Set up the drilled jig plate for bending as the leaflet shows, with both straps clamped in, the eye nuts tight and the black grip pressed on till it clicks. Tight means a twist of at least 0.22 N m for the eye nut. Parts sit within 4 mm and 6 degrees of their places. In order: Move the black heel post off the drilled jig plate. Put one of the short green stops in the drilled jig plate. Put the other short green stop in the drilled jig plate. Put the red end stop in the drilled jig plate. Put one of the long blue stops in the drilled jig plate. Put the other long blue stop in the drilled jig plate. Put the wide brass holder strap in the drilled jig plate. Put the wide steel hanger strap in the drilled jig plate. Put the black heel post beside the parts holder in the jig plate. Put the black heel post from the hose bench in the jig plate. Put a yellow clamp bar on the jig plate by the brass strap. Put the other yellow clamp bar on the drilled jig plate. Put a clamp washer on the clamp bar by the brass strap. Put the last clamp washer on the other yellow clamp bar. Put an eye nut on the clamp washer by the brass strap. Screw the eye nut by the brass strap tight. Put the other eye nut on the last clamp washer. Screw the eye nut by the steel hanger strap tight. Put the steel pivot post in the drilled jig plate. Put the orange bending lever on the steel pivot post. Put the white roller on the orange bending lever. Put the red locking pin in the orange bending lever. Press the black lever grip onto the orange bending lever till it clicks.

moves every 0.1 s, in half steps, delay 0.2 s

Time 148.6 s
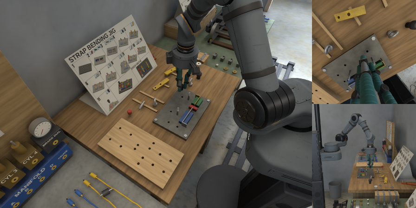C550 R526663413500600500540500592020e542545378

R500540500
R499528498
R500516500
R500508500
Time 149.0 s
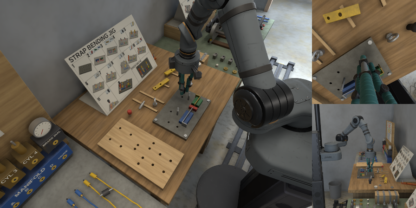C550 R528672414501600500540500592020e540550383

R500504500
R500502500
hold
hold
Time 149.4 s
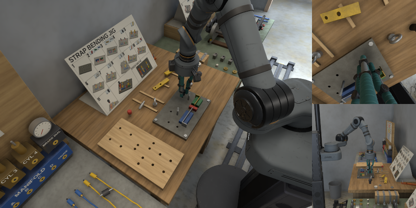C550 R528674414500600500540500592020e540551383

hold
R500504500
R500508500
R500508500
R500508500
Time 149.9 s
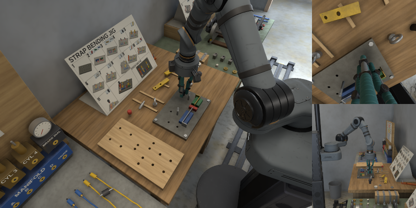C550 R528675414500600500540500592020e540552384

R500508500
R500508500
R500510500
R500510500
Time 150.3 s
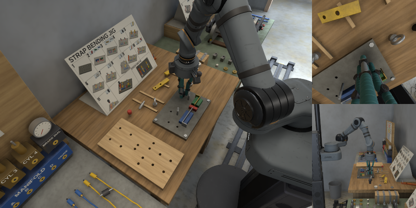C550 R528677414500600500540500592020e539553385

R500508500
R500508500
hold
R500500500
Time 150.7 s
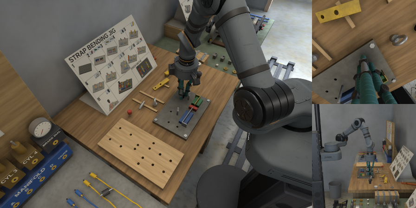C550 R528678414500600500540500592020e539554385

hold
hold
hold
hold
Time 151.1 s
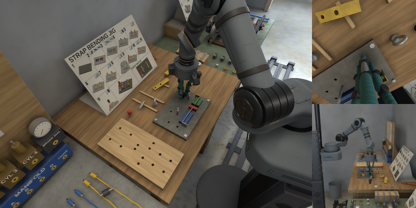C550 R527678414500600500540500592020e539554385

hold
R500500500500500500515
R500500500500500500508
hold
hold
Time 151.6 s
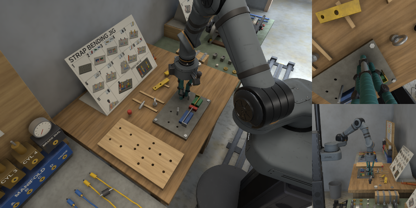C550 R528678414500600500540500592029e539554385

R500496500
R500476500
R500454500
R499440498
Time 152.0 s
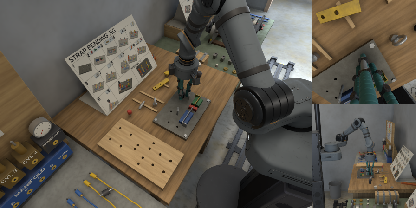C550 R527676414500600500540500592029e540552384

R497438492498496501508
R484450477498490501500
R468466457500484500500
R449488430499474498500
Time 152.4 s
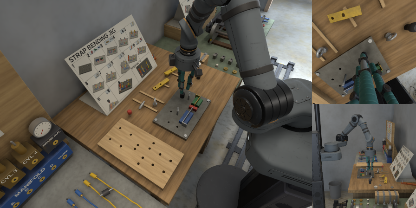C550 R526663412499600500537500593035e542544377

R436506411499466498500
R431514407500462500500
R431516404500462500500
R432516406498464501500
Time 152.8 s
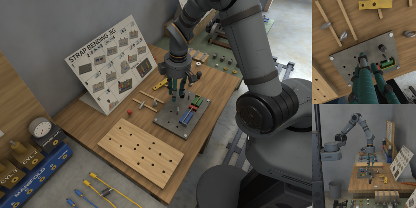C550 R511664391500600500510500599037e535543365

R431516407498464501500
R430514405498462501500
R431514404498462501500e467522435
R431514404499464503500e467524435
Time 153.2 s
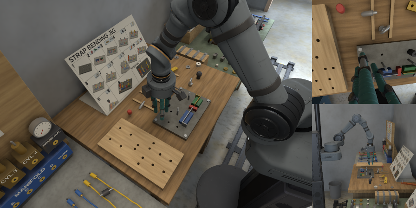C550 R498667373501600500485500599037e525545352

R431514404499464503500
R430514405498462501500
R429516408498462501500
R428516406499462503500
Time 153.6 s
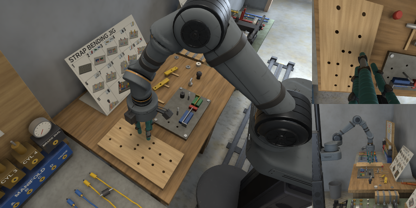C550 R480670349501600500454500589037e517551338

R430514405499464503500
R430514405498464501500
R431514407497464502500
R431514411498464504500
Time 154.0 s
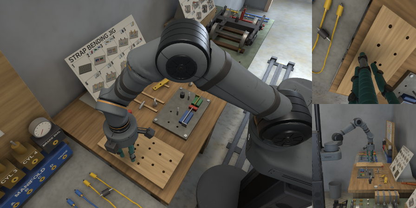C550 R467673330501600501434500575037e508558325

R435514416498466504500
R443512425498470501500
R453512443498476501500
R467514462497484502500
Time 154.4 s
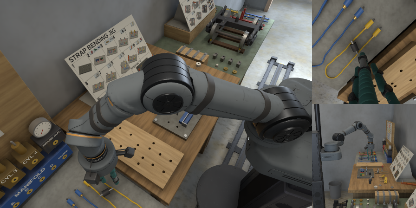C550 R453676311501600500417500555037e501569315

R481518479498490504500
R492516491
R496512498
R497508502
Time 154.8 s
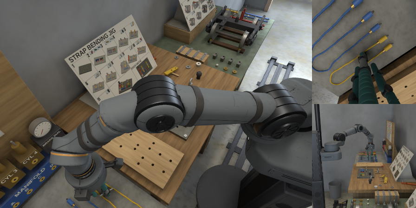C550 R448680305500600500412500548037e498575313

hold
hold
R500500500
hold
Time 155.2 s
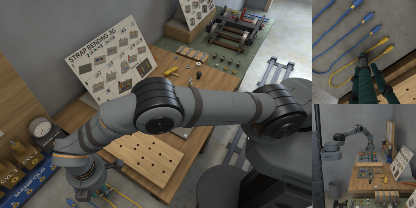C550 R448681305499600499412500548037e498576313

hold
R498514501
R497528502
R496532501
R497528499
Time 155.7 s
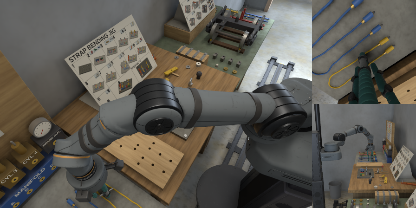C550 R448685305499600500412500548037e497578313

R500524500
R500518500
R500512500
hold
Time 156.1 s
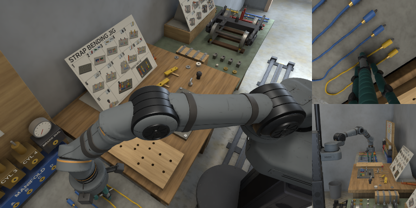C550 R448689305499600500412500548037e496582313

hold
R500500500500500500490
R500500500500500500490
R500500500500498500490
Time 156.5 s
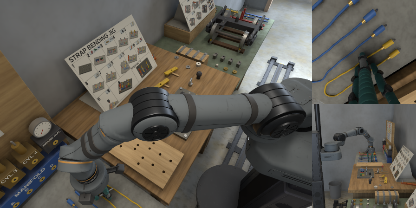C550 R447690305499600499412500548034e496582313

R500500500500500500486
hold
hold
hold
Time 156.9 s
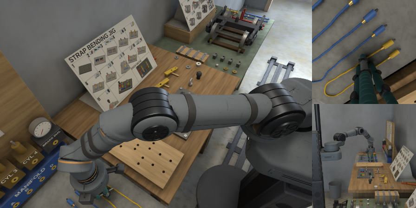C550 R447690305499600499412500548026e496582313

hold
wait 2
R500478500e509490496
R501458502
R506448508502498499500
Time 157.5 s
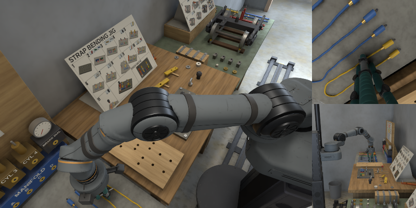C550 R448689305500600499412500548026e497582313

R513448518502494499500
R526458545499488498500
R543470570499484498500
R555474591501480497500
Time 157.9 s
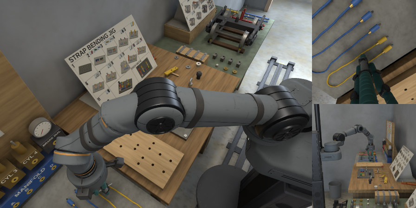C550 R449678308499600500411499545026e500571315

R561474599502476499500
R563474605502474499500
R563474605501474497500
R562476603502476496500
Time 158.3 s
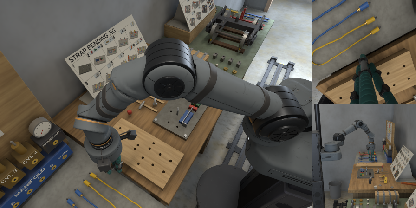C550 R462673328498600499404499529026e507557328

R558478598502478496500
R551482584501480497500
R541490566501484497500e522486538
R524512542502490499500
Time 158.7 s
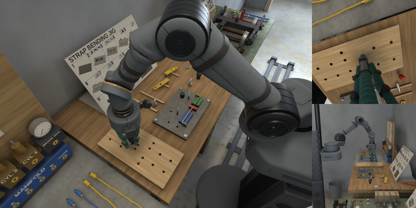C550 R476667352499600499400499510026e513548342

R511528516502494499500
R503528505
R499518503
R498508501
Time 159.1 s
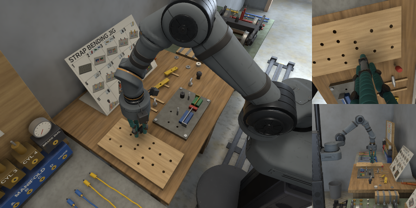C550 R480670358500600500400500504026e513550346

R500504500
hold
hold
hold
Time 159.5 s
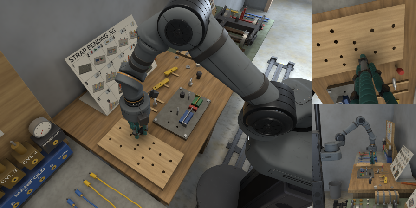C550 R480672358500600500400500504026e512551346

R500500500
R496500501500502500500
R492500503500504500500
R494504502500504500500
R497508502
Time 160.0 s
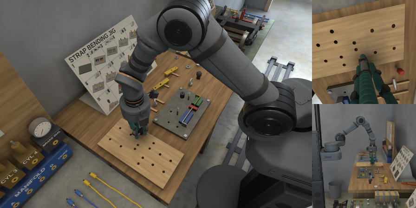C550 R479673358500600500400500506026e512551346

R498508501
R500508500
R500510500
R500510500
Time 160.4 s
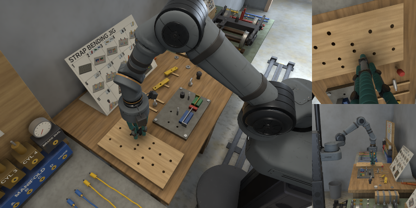C550 R478674358500600500400500506026e511553346

R500508500
R500508500
hold
R500500500
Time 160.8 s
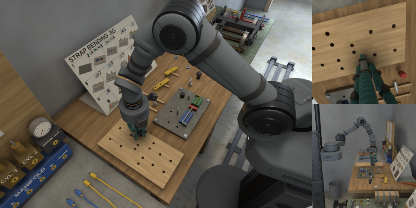C550 R478676358500600500400500506026e510554347

hold
hold
hold
hold
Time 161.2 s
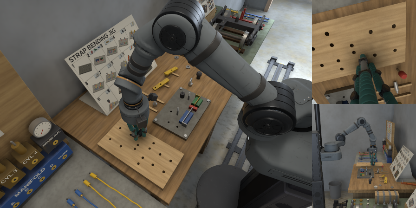C550 R478676358500600500400500506026e510554347

hold
R500500500500500500515
R502500499500500500508
hold
R500500500
R498494501
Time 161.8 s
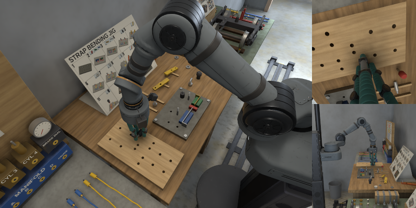C550 R478676358500600500400500506033e510554347

R500476500
R500454500498502501500
R501442502498506501500
R502444503496516501503
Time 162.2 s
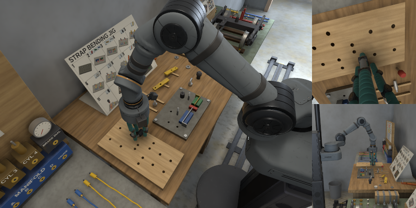C550 R478673358500600500400500507034e512550346

R503468505491538501500
R505492507486562505500
R506502508483576504500
R507500510480582502500
